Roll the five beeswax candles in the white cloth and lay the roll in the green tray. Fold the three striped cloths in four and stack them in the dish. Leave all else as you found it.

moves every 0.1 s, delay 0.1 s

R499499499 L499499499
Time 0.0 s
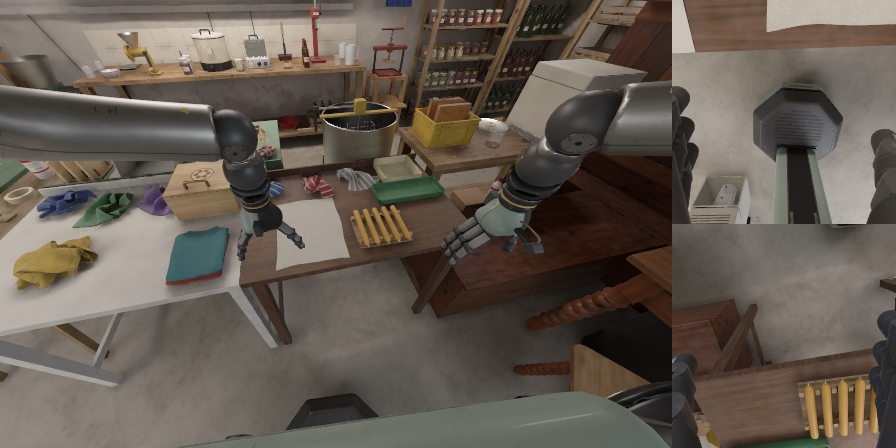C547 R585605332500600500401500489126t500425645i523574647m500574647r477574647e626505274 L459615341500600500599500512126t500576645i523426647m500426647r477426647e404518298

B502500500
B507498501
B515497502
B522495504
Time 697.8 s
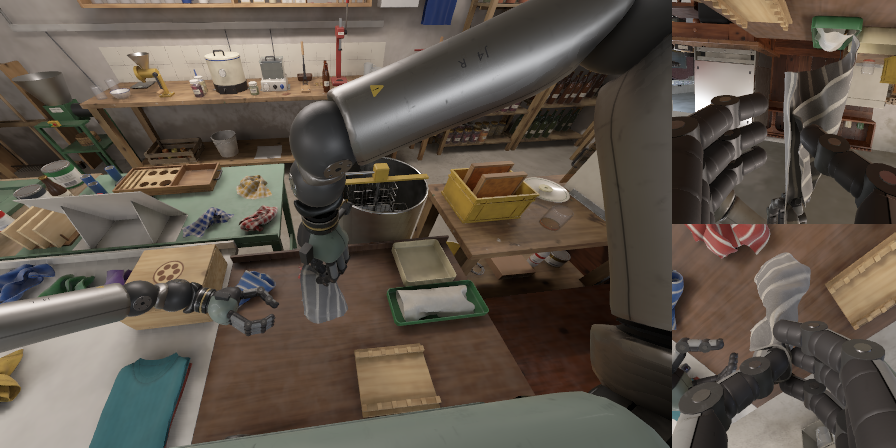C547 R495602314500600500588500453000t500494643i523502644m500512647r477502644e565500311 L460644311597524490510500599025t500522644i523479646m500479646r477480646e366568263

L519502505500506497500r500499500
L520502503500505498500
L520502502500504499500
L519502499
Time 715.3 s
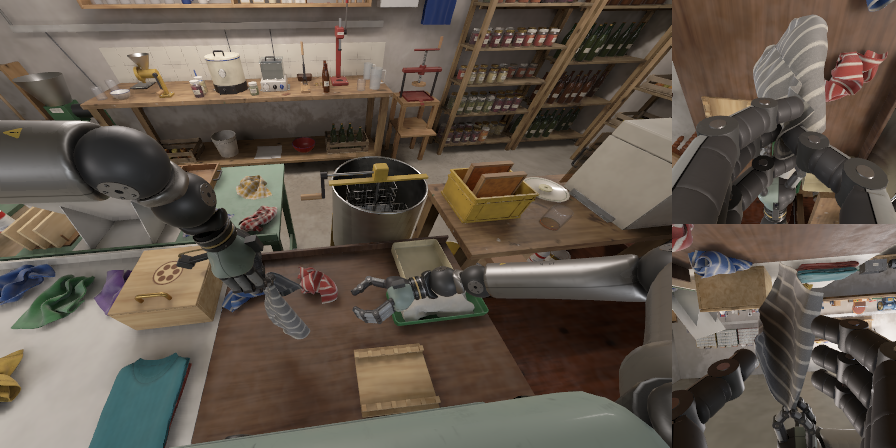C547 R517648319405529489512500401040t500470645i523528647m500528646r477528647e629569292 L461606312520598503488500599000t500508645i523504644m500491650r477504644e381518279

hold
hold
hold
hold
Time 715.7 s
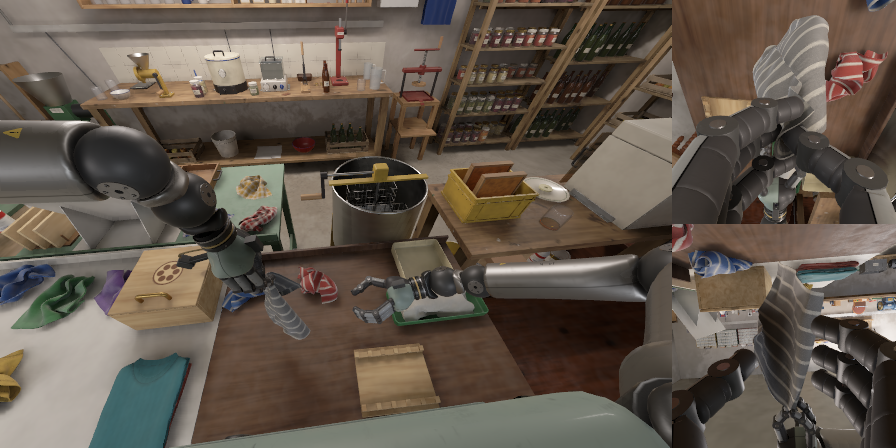C547 R517648319405529489512500401040t500470645i523528647m500528646r477528647e629569292 L461606312520598503488500599000t500508645i523504644m500491650r477504644e381518279

hold
hold
hold
hold
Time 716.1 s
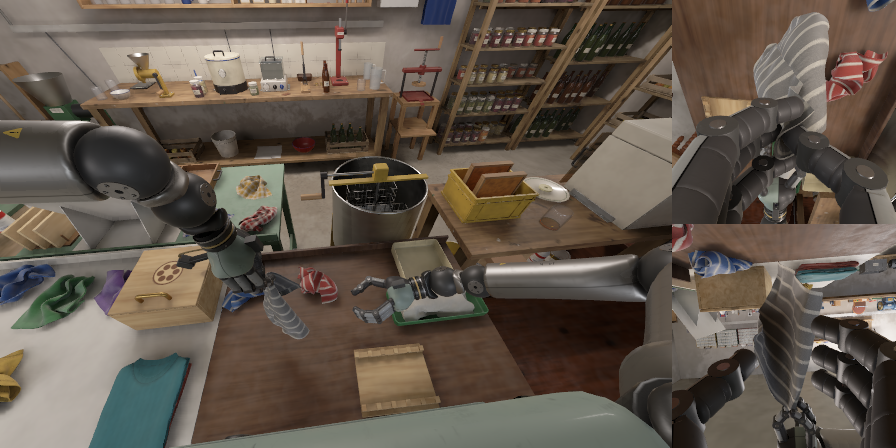C547 R517648319405529489512500401040t500470645i523528647m500528646r477528647e629569292 L461606312520598503488500599000t500508645i523504644m500491650r477504644e381518279

hold
hold
hold
hold
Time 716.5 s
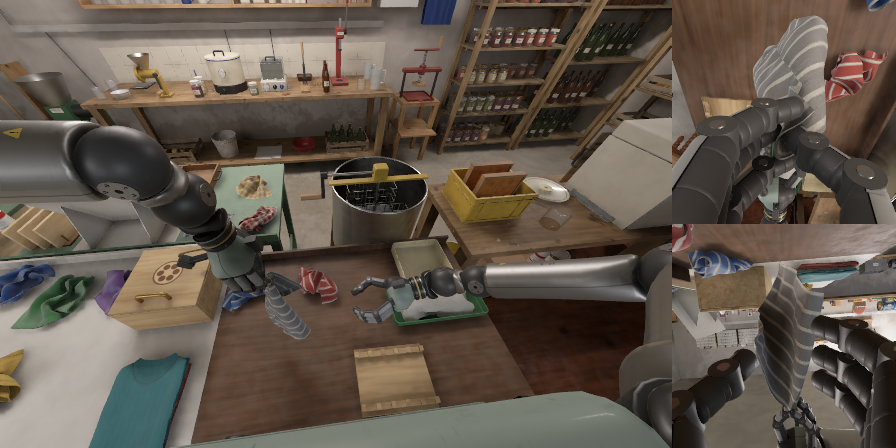C547 R517648319405529489512500401040t500470645i523528647m500528646r477528647e629569292 L461606312520598503488500599000t500508645i523504644m500491650r477504644e381518279

hold
hold
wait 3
R499499500r500499500
R497498500t500504500i500496500m500496500r500496500
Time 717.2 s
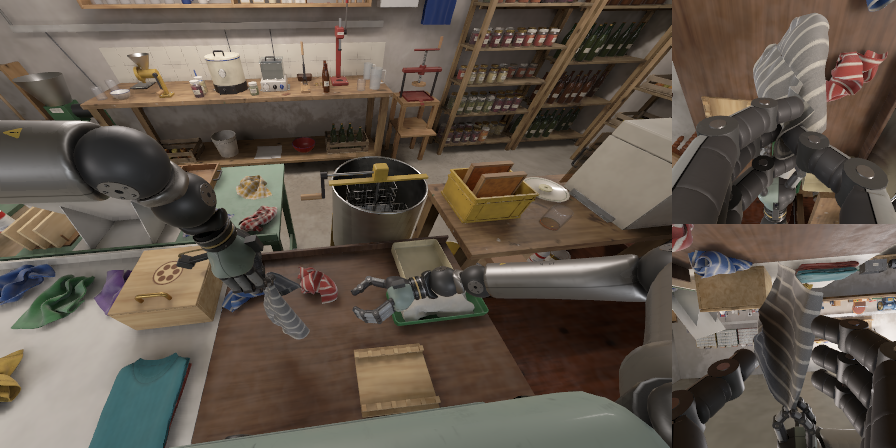C547 R517648319405529489512500401040t500470645i523528647m500528646r477528647e629569292 L461606312520598503488500599000t500508645i523504644m500491650r477504644e381518279

R494497501t500505500i500495500m500495500r500495500
R490496502500501500500i500495500r500495500
R487495503500502501500t500505500i500495500m500495500r500496500
R485494504i500498500m500499500
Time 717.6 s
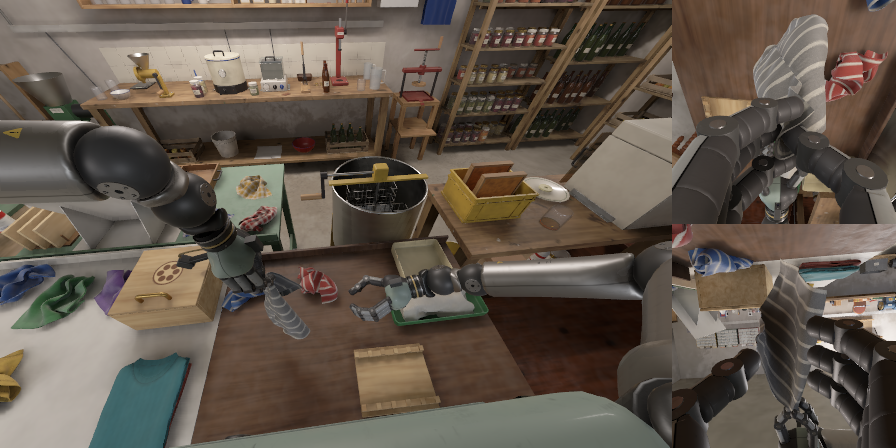C547 R513646320405529489511500401032t500475645i523524647m500524646r477523647e628570293 L461606312520598503488500599000t500508645i523504644m500491650r477504644e381518279

R484493504500501501500t500501500m500499500
R483493505t500501500i500499500m500499500r500499500
R483493505500502501500t500505498i500497499m500497499r500497499
R482493505t500501500i500499500m500499500r500499500
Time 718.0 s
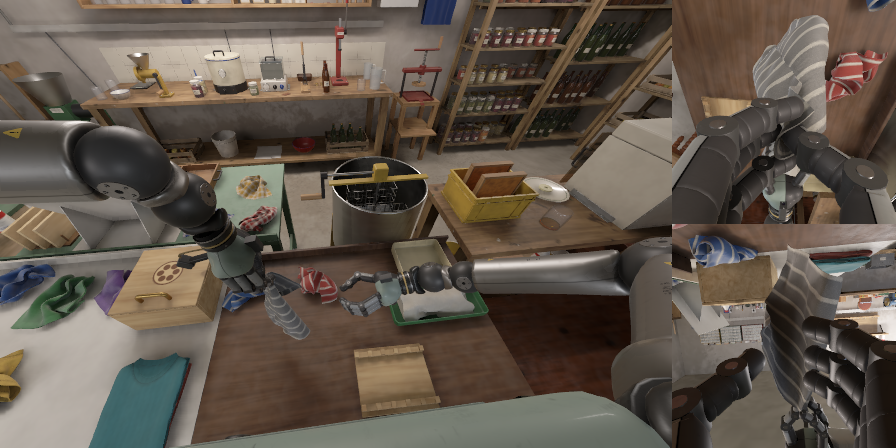C547 R506644323404527491510500400028t500477645i523522647m500522646r477521647e625572296 L461606312520598503488500599000t500508645i523504644m500491650r477504644e381518279

R482493504500501501500
R482492505500502501500r500501500
R483493505
R483493505500501501500e490501510
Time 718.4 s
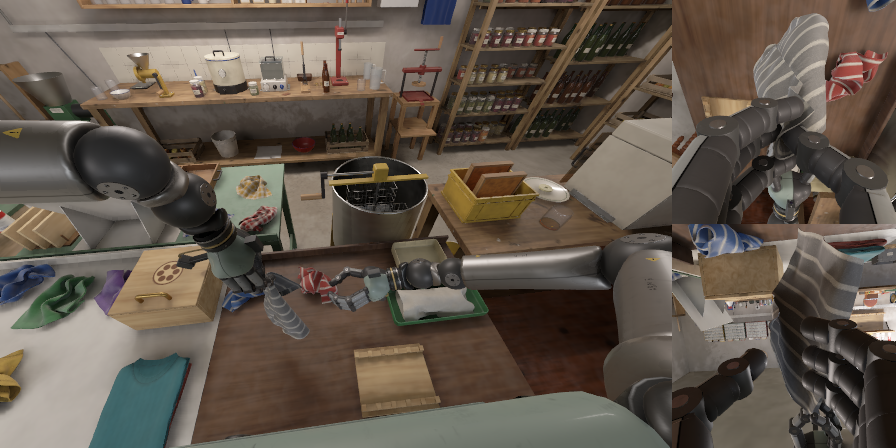C547 R498641325404526493507500400026t500478645i523521647m500521646r477520647e621573299 L461606312520598503488500599000t500508645i523504644m500491650r477504644e381518279

R482493504500501501500e489501511
R482495504
R482497502500501501500
R482500501
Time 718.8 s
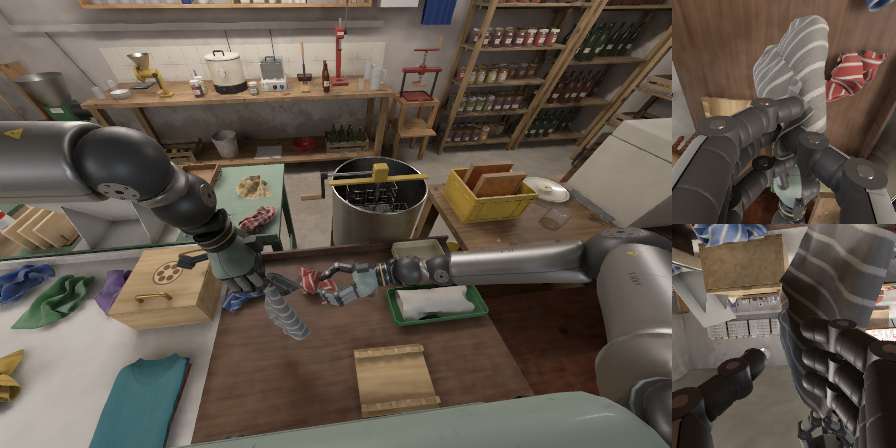C547 R491638328403525494506500400026t500478645i523521647m500521646r477521646e617575304 L461606312520598503488500599000t500508645i523504644m500491650r477504644e381518279

R481502499
R481504498
R481504498
R483504498
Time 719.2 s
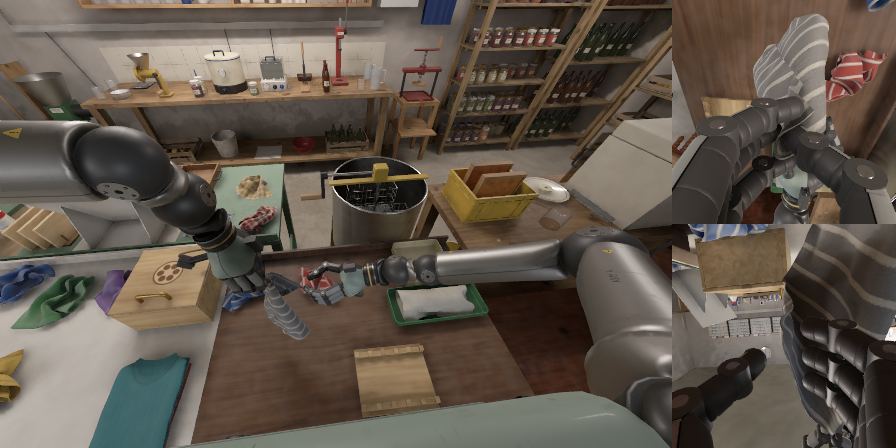C547 R482640327403524495505499400026t500478645i523521647m500521646r477521646e611578307 L461606312520598503488500599000t500508645i523504644m500491650r477504644e381518279

R486503498
R490502498
R493501499
R497500499
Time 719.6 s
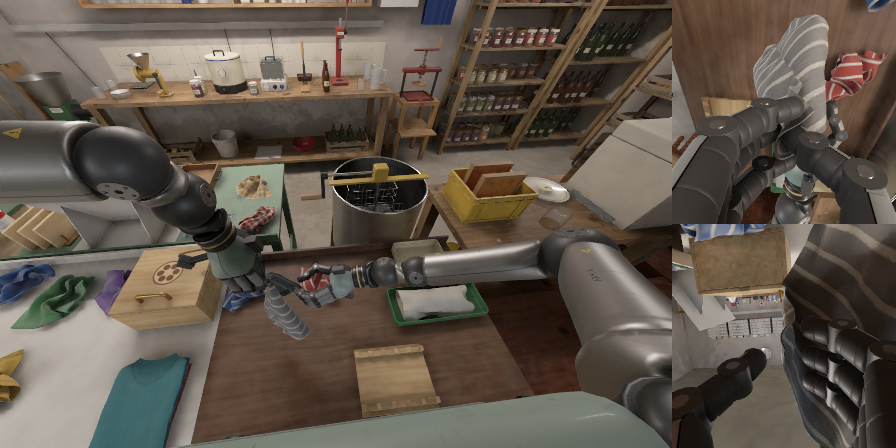C547 R477641327403524495505499400026t500478645i523521647m500521646r477521646e607581309 L461606312520598503488500599000t500508645i523504644m500491650r477504644e381518279

hold
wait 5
Rt500503500i500497500m500497500r500497500
Rt500504500i500495500m500496500r500496500
Rt500504500m500496500r500496500
